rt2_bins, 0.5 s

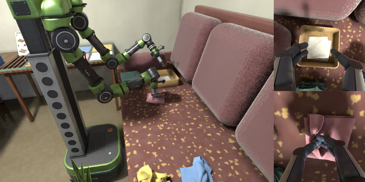R 572 -21 727, 14 1 -99, -11 -99 -2, 0, tips 0 -3 146, 12 1 145, -12 10 148. L 679 209 883, 50 0 -87, 1 -100 0, 60, tips 0 39 145, 12 -38 146, -12 -38 146. Base. Camera 322 -1043 1454, 9 83 -55, 99 -14 -5

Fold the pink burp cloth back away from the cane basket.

0 127 122 145 128 128 128 255 128 128 128 128 128 128 128 128 128 128 128 128 128 128 128 133 128 128 128 128 128 128 128 128 128 128 128 128
